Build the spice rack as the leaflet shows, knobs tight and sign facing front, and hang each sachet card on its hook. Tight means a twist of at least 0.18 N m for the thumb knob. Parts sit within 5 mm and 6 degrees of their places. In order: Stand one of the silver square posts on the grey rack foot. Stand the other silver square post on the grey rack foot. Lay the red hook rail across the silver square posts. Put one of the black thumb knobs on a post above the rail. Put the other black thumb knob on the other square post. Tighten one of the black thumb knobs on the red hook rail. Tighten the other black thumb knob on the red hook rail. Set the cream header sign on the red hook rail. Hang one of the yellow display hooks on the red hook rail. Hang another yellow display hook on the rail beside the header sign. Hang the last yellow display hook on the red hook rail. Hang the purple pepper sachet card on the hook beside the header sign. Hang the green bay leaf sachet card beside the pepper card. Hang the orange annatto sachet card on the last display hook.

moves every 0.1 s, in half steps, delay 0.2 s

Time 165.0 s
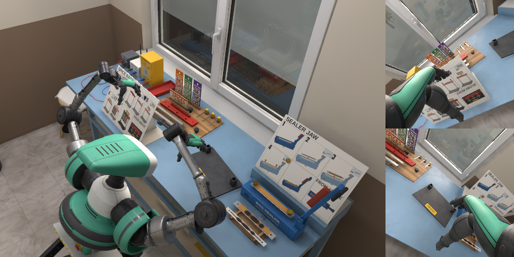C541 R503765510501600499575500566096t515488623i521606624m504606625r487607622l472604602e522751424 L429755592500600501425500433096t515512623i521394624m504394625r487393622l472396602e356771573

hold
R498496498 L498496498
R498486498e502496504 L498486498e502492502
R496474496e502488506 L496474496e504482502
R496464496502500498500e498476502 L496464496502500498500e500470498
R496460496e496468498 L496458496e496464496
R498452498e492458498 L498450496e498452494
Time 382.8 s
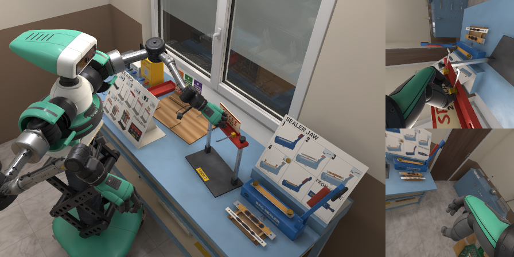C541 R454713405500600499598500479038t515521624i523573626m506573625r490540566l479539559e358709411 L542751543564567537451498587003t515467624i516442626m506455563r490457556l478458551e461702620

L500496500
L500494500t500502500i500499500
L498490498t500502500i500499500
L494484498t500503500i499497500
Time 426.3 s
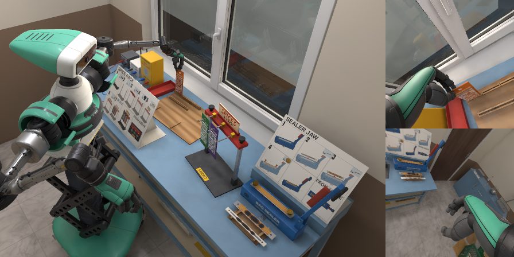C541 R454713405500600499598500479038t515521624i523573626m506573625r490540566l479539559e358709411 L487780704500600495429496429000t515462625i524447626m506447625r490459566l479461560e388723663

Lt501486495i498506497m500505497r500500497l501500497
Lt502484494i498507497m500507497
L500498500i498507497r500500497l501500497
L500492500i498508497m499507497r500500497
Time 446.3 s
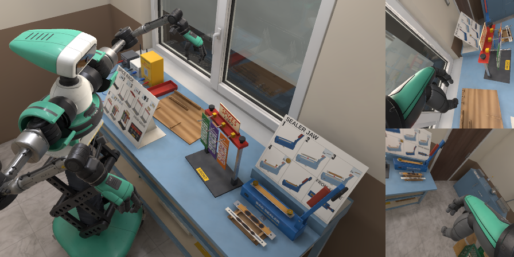C541 R454713405500600499598500479038t515521624i523573626m506573625r490540566l479539559e358709411 L508713622500600500403500524040t515480624i524426625m506426625r490460566l479461560e420708660

done
